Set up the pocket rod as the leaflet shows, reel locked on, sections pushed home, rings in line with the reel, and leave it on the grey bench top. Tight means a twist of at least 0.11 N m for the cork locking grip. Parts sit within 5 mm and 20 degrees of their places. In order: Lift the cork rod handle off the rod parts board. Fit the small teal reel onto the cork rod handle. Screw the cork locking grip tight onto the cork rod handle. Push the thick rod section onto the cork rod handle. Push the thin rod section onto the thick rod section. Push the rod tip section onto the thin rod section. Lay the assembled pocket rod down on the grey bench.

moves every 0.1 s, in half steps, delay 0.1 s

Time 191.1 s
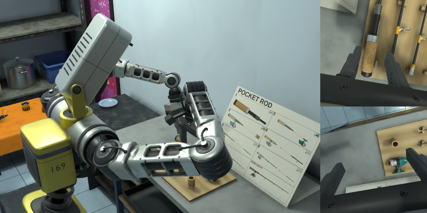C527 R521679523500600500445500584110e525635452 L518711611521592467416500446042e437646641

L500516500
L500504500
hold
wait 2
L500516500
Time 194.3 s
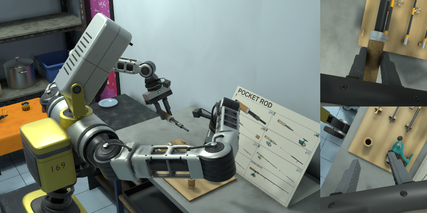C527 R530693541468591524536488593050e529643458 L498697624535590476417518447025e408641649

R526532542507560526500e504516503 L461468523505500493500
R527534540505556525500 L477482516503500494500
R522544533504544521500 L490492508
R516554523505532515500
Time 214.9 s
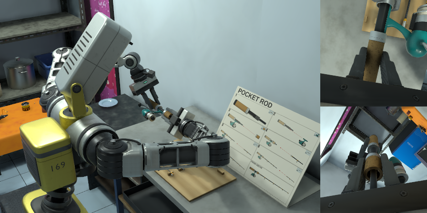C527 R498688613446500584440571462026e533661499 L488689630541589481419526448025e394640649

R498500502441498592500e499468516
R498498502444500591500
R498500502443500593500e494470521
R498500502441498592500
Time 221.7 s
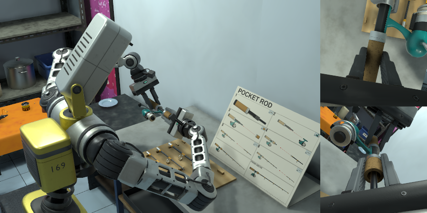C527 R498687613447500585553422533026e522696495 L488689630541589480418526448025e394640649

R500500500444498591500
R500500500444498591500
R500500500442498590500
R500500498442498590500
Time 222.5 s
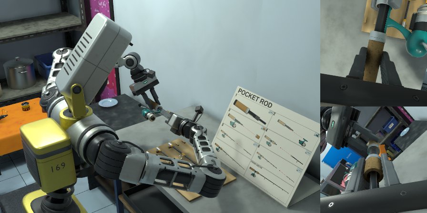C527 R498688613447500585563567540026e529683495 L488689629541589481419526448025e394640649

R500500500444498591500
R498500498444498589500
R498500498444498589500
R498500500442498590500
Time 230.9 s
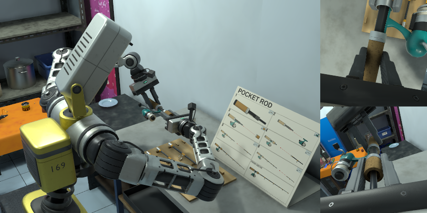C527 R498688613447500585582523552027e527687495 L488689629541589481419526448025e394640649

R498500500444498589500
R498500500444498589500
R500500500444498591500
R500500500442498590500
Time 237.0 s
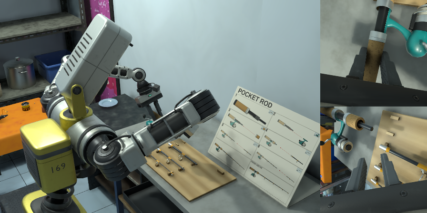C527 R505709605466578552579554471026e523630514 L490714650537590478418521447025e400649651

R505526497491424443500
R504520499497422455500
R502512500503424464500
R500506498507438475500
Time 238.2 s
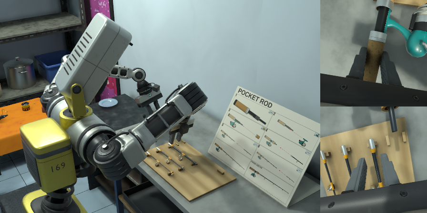C527 R506718604482594528584500555026e517631525 L490714650537590478418521447025e400648651

R500542500502500500500e500520510
R500534500e503520507
R502524500e506520503
R500512500
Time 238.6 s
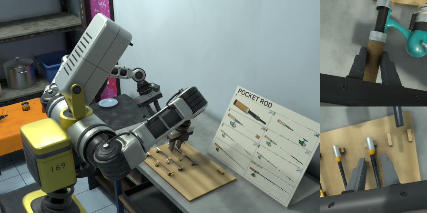C527 R507726604482594529584500555026e518635527 L490714650537590478418521447025e400648651

hold
R500500500
hold
R500500500500500500474
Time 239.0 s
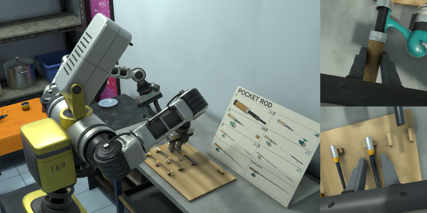C527 R507727605482594529584500554026e518637527 L490714650537590478418521447025e400648651

hold
hold
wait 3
R500492500
R500484500
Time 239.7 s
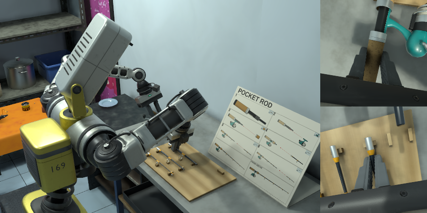C527 R507727604482594529584500554007e518637527 L490714650537590478418521447025e400648651

R497472493500500502500
R493462484497500504500
R490458480497500504500
R486462477497502504500
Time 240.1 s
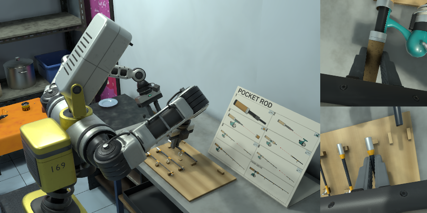C527 R506721603481594528584501554007e518633525 L490714650537590478418521447025e400648651

R488474477497502504500
R492484480499500504500
R496492489499500504500
R498496498
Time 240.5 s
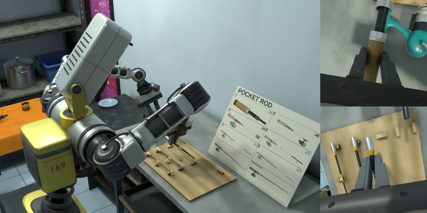C527 R504715598479594527584504554007e519628520 L490714650537590478418521447025e400648651

hold
hold
hold
R519500516
R539502532
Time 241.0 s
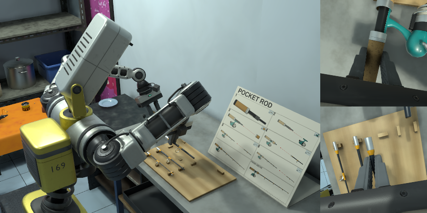C527 R503714598478594527584505554007e519628520 L490714650537590478418521447025e400648651

R551504543
R553506543
R539504532502500498500
R519502518
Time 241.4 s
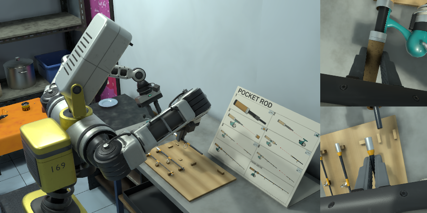C527 R513715606477594527584505554007e520636525 L490714650537590478418521447025e400648651

R507498507
hold
hold
R500500500
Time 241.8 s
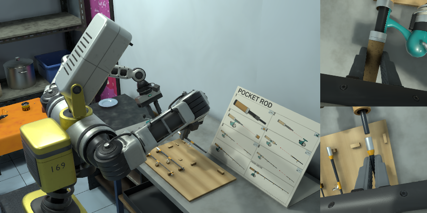C527 R516715608478594528584504554007e519638526 L490714650537590478418521447025e400648651

hold
R500500502
R497500504498500500500
R495500507
R494500509
R497498507
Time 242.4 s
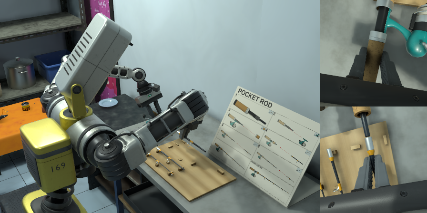C527 R515715610478594527584504554007e518638527 L490714650537590478418521447025e400648651

R497498506
hold
hold
R500500500
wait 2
R497500506
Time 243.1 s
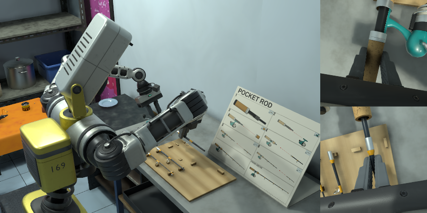C527 R515715611478594527584504554007e518639528 L490714650537590478418521447025e400648651

R494500511
R489500514
R488500518
R488500518
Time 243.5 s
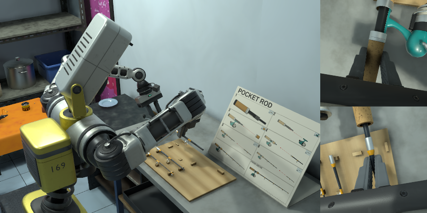C527 R513715613478594527584504554007e517639530 L490714650537590478418521448025e400648651

R489500516
R486498520 L503498494498500500500
R484498521
R481498525
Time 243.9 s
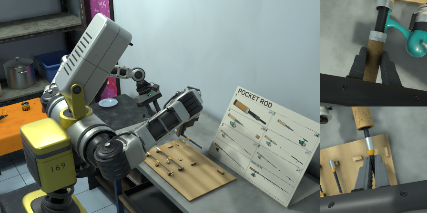C527 R512715615479594526584504553007e514641533 L490715651537590479418521447025e400648651

R479498524 L507498485
R480498520
hold
R486498509
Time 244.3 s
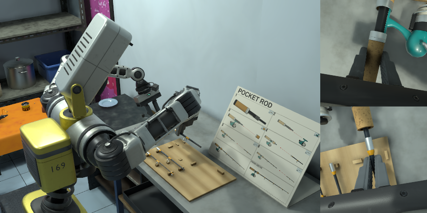C527 R512715617479595525584504554007e513642535 L489715652537591479418521446025e399648651

R491498502
R497498493
R500498488e507484487
R505498487e507486487
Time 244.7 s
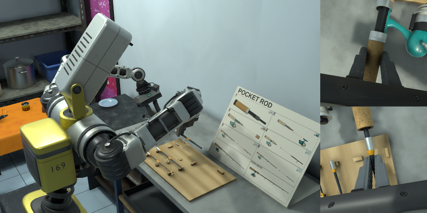C527 R512715615479594526584504554007e515641533 L490715651537590478418521447025e400648651

R506500489
R505500493
R503500494
hold
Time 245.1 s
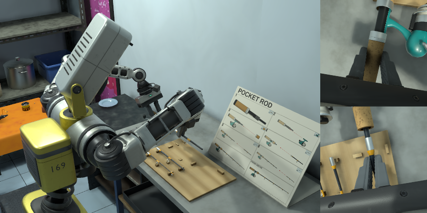C527 R513715613478594527584504553007e516639531 L491714649537590478418521447025e401648651

hold
R503500496500500500519
hold
hold
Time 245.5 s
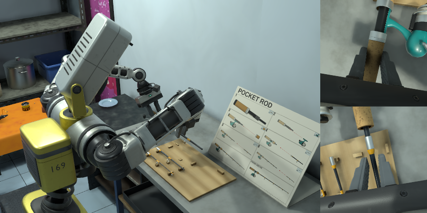C527 R513715613479594527585504553026e516639531 L490714650537590478418521447025e401648651

hold
R500498500
R500490500
R500476498
R496462491
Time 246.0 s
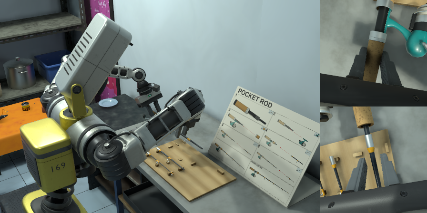C527 R513714613479594527585504553026e516638531 L490714650537590478418521447025e400648651

R485456481
R464474466
R442502452502500498500
R433528444503498496500
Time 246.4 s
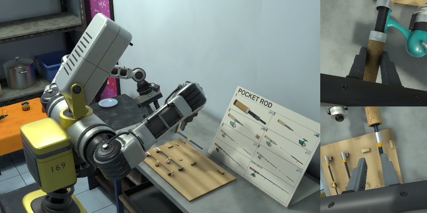C527 R509707609479594527585504553026e517631526 L490714650537590478418521447025e400648651

R435540447501498496500
R449536459501498496500e484472499
R467524473
R484512487
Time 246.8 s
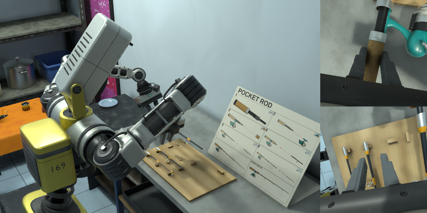C527 R496714598481594529584500554026e515623522 L490715650537590478418521447025e400648651

hold
R500500500
hold
R500502500
R500514500
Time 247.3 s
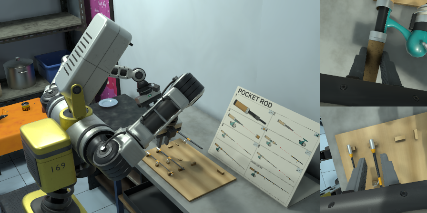C527 R494715596481594528584500554026e514622523 L490714650537590478418521447025e400648651

R500530500
R500540500
R500542502
R500534500
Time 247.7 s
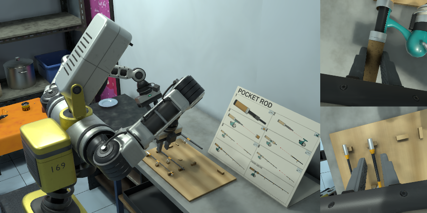C527 R494722596481594528584500554026e515625525 L490714650537590478418521447025e400648651

R500524500
R500512500
R500504500
hold
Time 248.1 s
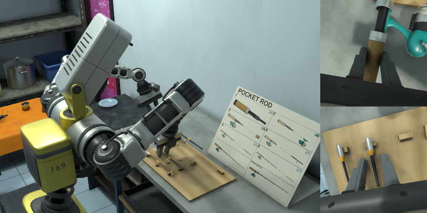C527 R494727596481594528584500554026e515628527 L490714650537590478418521447025e400648651

R500500500500500500474
hold
hold
hold
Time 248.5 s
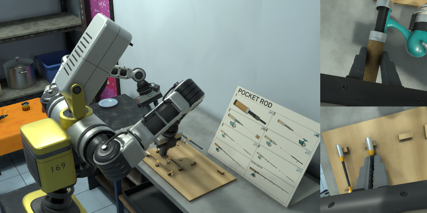C527 R494727596481594528584500554005e515628527 L490714650537590478418521447025e400648651

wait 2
R500490500
R502478498
R508466491
R518458479
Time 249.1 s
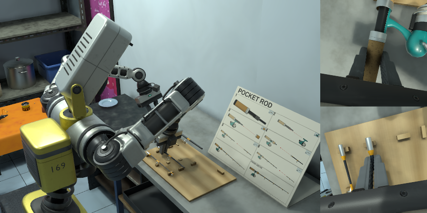C527 R494723596481594528584500554005e515627526 L490714650537590478418521447025e400648651

R541464459500500502500
R559476440497500504500
R571484428497500504500
R574490423497500504500e547520403
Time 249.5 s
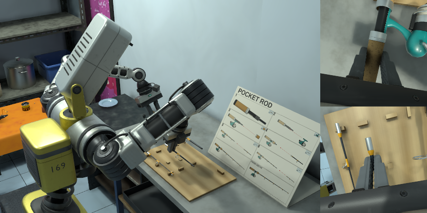C527 R504716586480594528584502554005e520623514 L490714650537590478418521447025e400649651

R574492425497500504500e551544398
R568494432e538546408
R550496451498502502500
R530498471
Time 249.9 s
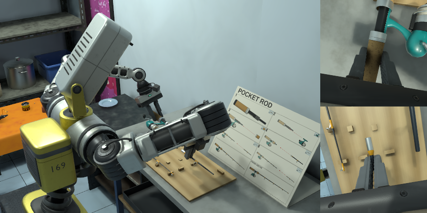C527 R520715571478594527584504554005e530630493 L490714650537590478418521447025e400648651

R515498487
R505498495
hold
hold
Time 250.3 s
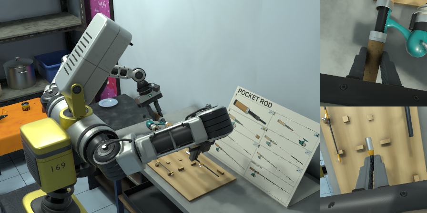C527 R522714568478594526584505554005e531632488 L490714650537590478418521447025e400648651

hold
R512500502
R526500505
R547502507
R563502512
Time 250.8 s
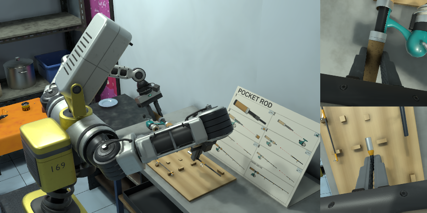C527 R525714568478594526584505554005e531633489 L490714650537590478418521447025e400648651

R560502516
R546502517
R526502515500500498500
R513500509
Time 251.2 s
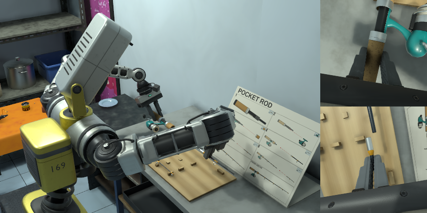C527 R537715572478594526584505554005e532638492 L490714650537590478418521447025e400648651

R504500503
hold
hold
R500500502
R499502504
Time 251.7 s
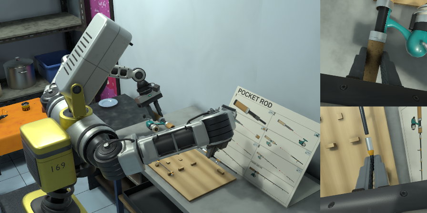C527 R539715573478594526584504554005e532638493 L490714650537590478418521447025e400648651

R499502504
R497502506502500500500
R497500506
R495500505
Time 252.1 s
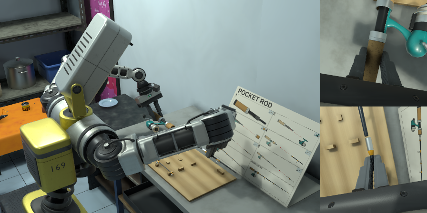C527 R538715574478594527584504554005e532639494 L490714650537590478418521447025e400648651

R497500506
R497498507
R497498506
hold
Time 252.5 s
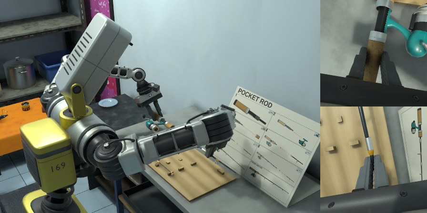C527 R538715574479594527584504554005e532639494 L490714650537590478418521447025e400648651

hold
R498500500
R501500494
R503500493
R505502493
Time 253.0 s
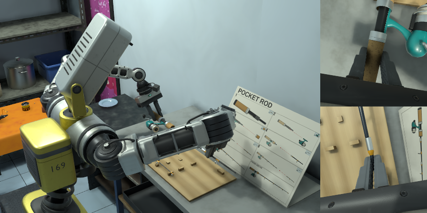C527 R538715574478594527584504554005e532639494 L490714650537590478418521447025e400648651

R503502494
hold
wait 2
R498500502
hold
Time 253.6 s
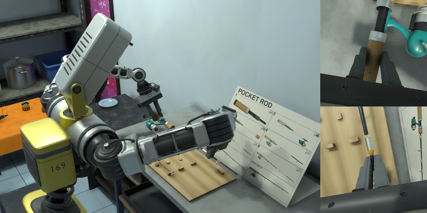C527 R539716573478594527584504554005e533639493 L490714650537590478418521447025e400648651

R495500503
R495498505
R495498507
R497500507
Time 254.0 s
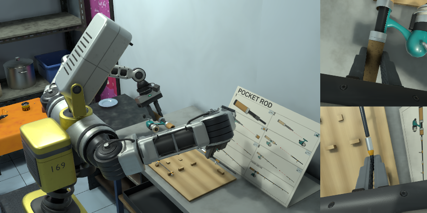C527 R538716574478594527584504554005e533639493 L490714650537590478418521447025e400648651

R497500506
hold
hold
R500498498
R503498493
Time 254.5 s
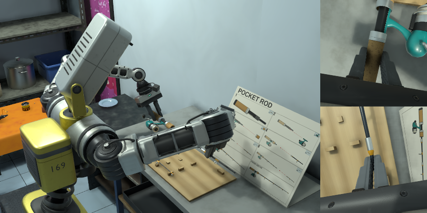C527 R538716574479594527584504554005e532639494 L490714650537590478418521447025e400648651

R506498491e499494496
R505496493
hold
hold
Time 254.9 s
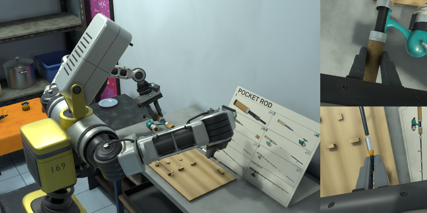C527 R539715573478594527584504554005e532638493 L490715650537590478418521447025e400649651

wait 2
R498502502
R495502505
R494500509
R497500507
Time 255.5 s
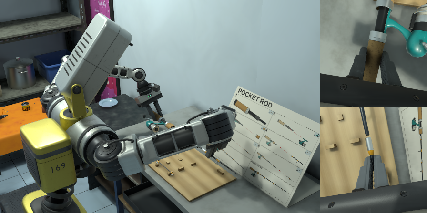C527 R538715573478594527584504554005e532638493 L490714650537590478418521447025e400649651

R497500506
hold
hold
hold
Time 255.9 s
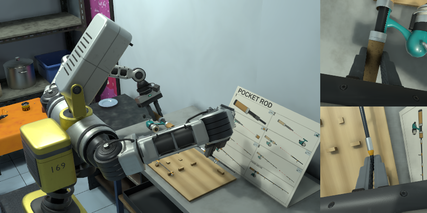C527 R537715575478594527584504554005e532638494 L490714650537590478418521447025e400649651

R497500506
R492500511
R489500516
R488500518
R491500517
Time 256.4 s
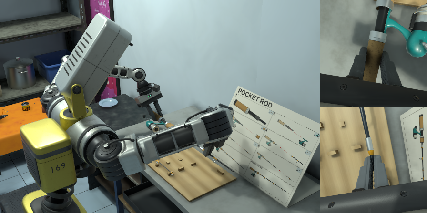C527 R536715577478594527584504554005e532638496 L490714650537590478418521447025e400649651

R489500516
R486498520
R483496523
R483496525
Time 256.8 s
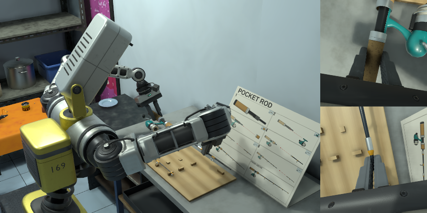C527 R535715579479594526584504553005e531638499 L489715651537590478418521447025e400649651

R481496525
hold
R484496517504500503500
R490496510
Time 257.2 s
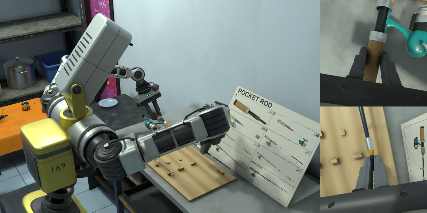C527 R534716581479594525585504553005e531638501 L489715652537591479418521447025e399649651

R493496503
R499496496
R504496491
R506498489
